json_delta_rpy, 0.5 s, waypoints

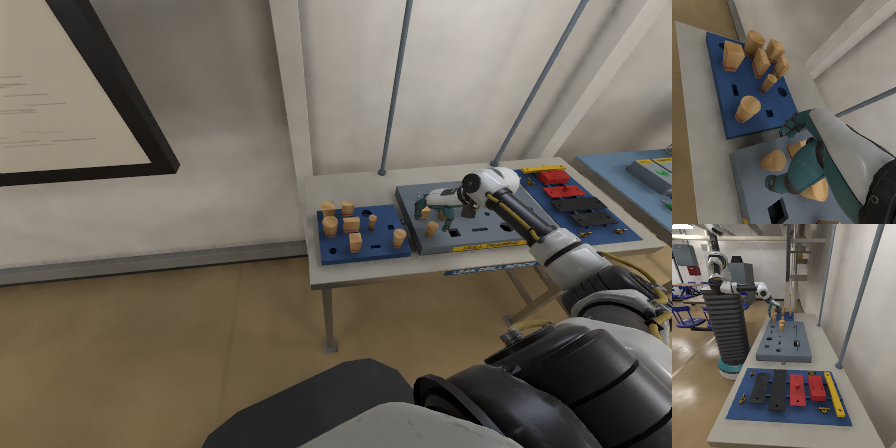R 431 -511 83, 0 -3 -100, 88 47 -2, 70, tips 15 5 124, 23 90 126, 6 90 125, -10 41 64, -22 39 57. Base. Head -23 49. Camera 63 -37 672, 61 -25 -75, -39 -92 0

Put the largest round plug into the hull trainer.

{"arm": {"position": {"x": 87.5, "y": 166.2, "z": 10.6}, "rotation": {"roll": 1.1, "pitch": -0.3, "yaw": -0.1}, "grip": 0.76, "thumb": {"thumb_x": 0.1, "thumb_y": -1.7, "thumb_z": -0.1}, "index": {"index_x": 0.0, "index_y": 1.2, "index_z": -0.1}, "middle": {"middle_x": 0.0, "middle_y": 1.3, "middle_z": -0.1}, "ring": {"ring_x": 0.0, "ring_y": -1.1, "ring_z": 1.6}, "little": {"little_x": 0.9, "little_y": 0.0, "little_z": 1.5}}, "base": {"forward": 0.0, "left": 0.1, "turn_left": 0.0}, "head": {"pan": 0.2, "tilt": 0.0}}
